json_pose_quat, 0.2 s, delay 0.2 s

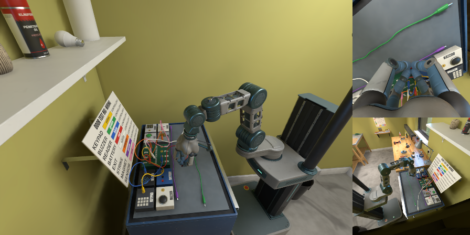R 620 57 1070, 14 -2 -99, 98 13 14, 6, tips 0 -13 157, 13 0 157, 0 12 157, -13 0 157. Base. Camera 771 561 1676, -19 -81 -55, -97 23 -1
{"arm": {"position": [0.620, 0.057, 1.070], "rotation": [0.059, 0.659, 0.749, 0.041], "gripper": 0.006, "thumb": [0.000, -0.013, 0.157], "index": [0.013, 0.000, 0.157], "middle": [0.000, 0.012, 0.157], "ring": [-0.013, 0.000, 0.157]}, "base": [0.000, 0.000, 0.000]}

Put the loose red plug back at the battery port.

{"arm": {"position": [0.632, 0.059, 1.113], "rotation": [0.162, 0.352, 0.921, 0.034], "gripper": 0.000, "thumb": [0.000, 0.008, 0.144], "index": [-0.018, 0.000, 0.135], "middle": [0.000, -0.019, 0.135], "ring": [0.018, 0.000, 0.135]}}
